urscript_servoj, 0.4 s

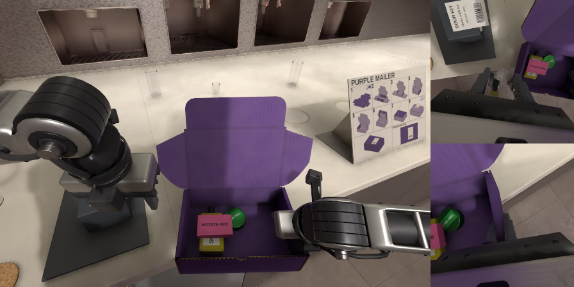R joints 58 55 -88 135 -149 83 -96, 373 -175 69, 49 0 -87, 0 -100 0, 9. L joints 86 45 -77 135 -99 98 -92, 342 135 207, 24 0 -97, 0 -100 0, 50. Torso joints 473. Base. Head -1 38. Camera 127 -2 508, 79 -1 -62, -2 -100 0
servoj([1.0199, 0.9591, -1.5311, 2.3645, -2.5939, 1.4451, -1.6782]) # right
rq_move(234) # right
servoj([1.4956, 0.7926, -1.3501, 2.3631, -1.7293, 1.7189, -1.6092]) # left
rq_move(138) # left
set_torso([0.473])
set_base([0.000, 0.000, 0.0000])
set_head([-0.0160, 0.6666])

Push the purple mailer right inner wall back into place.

servoj([1.0519, 0.8701, -1.5015, 2.1928, -2.5428, 1.3771, -1.7407]) # right
rq_move(255) # right
servoj([1.4719, 0.8056, -1.3441, 2.2458, -1.7116, 1.7021, -1.5682]) # left
rq_move(145) # left
set_base([0.000, 0.000, -0.0002])
